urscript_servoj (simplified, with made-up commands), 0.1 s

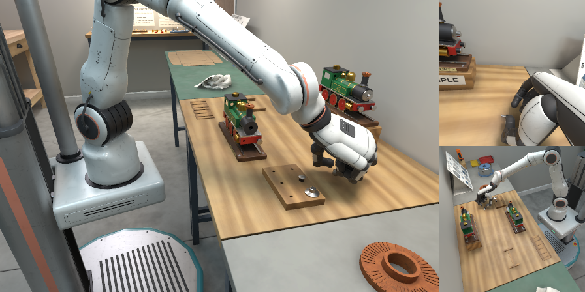R joints 48 14 109 41 32 -45, 567 -371 872, 26 26 -93, 74 -68 2, 10, tips 24 44 154, 25 90 157, 9 61 105, -14 57 93, -31 55 84. Torso joints 367. Base. Camera 39 -773 1260, 38 79 -48, 90 -43 1
servoj([0.8368, 0.2392, 1.8984, 0.7222, 0.5623, -0.7887])
rq_move(236)
set_thumb([0.024, 0.044, 0.154])
set_index([0.025, 0.090, 0.157])
set_middle([0.009, 0.061, 0.105])
set_ring([-0.014, 0.057, 0.093])
set_little([-0.031, 0.055, 0.084])
set_torso([0.367])
set_base([0.000, 0.000, 0.0000])

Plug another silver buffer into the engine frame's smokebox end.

servoj([0.8381, 0.2373, 1.9036, 0.7404, 0.5619, -0.8035])
rq_move(235)
set_index([0.025, 0.090, 0.156])
set_middle([0.009, 0.062, 0.105])
set_little([-0.030, 0.055, 0.084])
set_base([0.000, 0.000, 0.0001])
